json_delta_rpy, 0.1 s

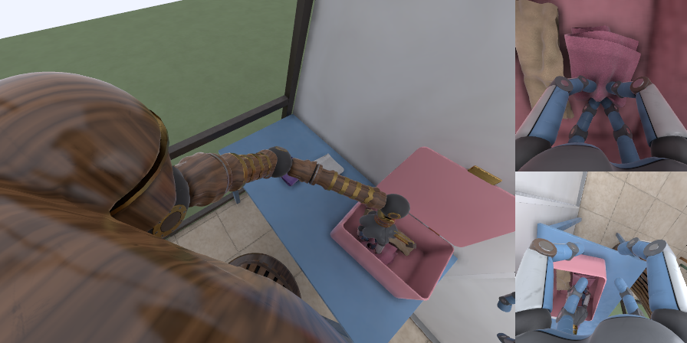R 397 -580 1069, 0 0 -100, -71 71 0, 90, tips 0 -55 179, 54 0 179, 0 54 179, -54 0 179. L 519 -262 833, -5 -21 -98, -85 -51 15, 16, tips 0 26 178, 27 2 177, 2 -9 178, -8 0 179. Base. Head 35 58. Camera 92 34 1687, 43 31 -85, 57 -82 0

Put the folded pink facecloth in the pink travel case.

{"left": {"position": {"x": 0.9, "y": 1.6, "z": -2.7}, "rotation": {"roll": 0.9, "pitch": -0.1, "yaw": 0.0}, "grip": 0.00}}
